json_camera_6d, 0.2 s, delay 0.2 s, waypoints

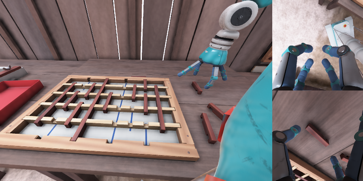R 275 -49 425, -8 78 62, -5 61 -79, 91, tips 0 -52 123, 96 0 109, 0 52 123, -94 0 110. L -435 81 -20, 1 79 61, 39 -56 73, 31, tips 0 22 123, 22 0 123, 0 -22 123, -22 0 123. Base. Head -43 38. Camera 278, 0 -79 -61
{"right": {"position": [0.275, -0.049, 0.425], "rotation": [0.995, 0.094, 0.016, -0.045, 0.614, -0.788], "gripper": 0.091, "thumb": [0.000, -0.052, 0.123], "index": [0.096, 0.000, 0.109], "middle": [0.000, 0.052, 0.123], "ring": [-0.094, 0.000, 0.110]}, "left": {"position": [-0.435, 0.081, -0.020], "rotation": [-0.922, -0.230, 0.312, 0.387, -0.562, 0.731], "gripper": 0.031, "thumb": [0.000, 0.022, 0.123], "index": [0.022, 0.000, 0.123], "middle": [0.000, -0.022, 0.123], "ring": [-0.022, 0.000, 0.123]}, "base": [0.000, 0.000, 0.000], "head": [-0.752, 0.658]}

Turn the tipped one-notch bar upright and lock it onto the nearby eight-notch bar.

{"right": {"position": [0.275, -0.048, 0.425], "rotation": [0.996, 0.086, 0.010, -0.045, 0.615, -0.787], "gripper": 0.126, "thumb": [0.000, -0.069, 0.124], "index": [0.073, 0.000, 0.123], "middle": [0.000, 0.072, 0.123], "ring": [-0.073, 0.000, 0.123]}, "left": {"position": [-0.435, 0.082, -0.020], "rotation": [-0.922, -0.229, 0.312, 0.387, -0.562, 0.731], "gripper": 0.031, "thumb": [0.000, 0.023, 0.123], "index": [0.023, 0.000, 0.123], "middle": [0.000, -0.022, 0.123], "ring": [-0.022, 0.000, 0.123]}, "base": [0.000, 0.000, 0.001], "head": [-0.745, 0.658]}
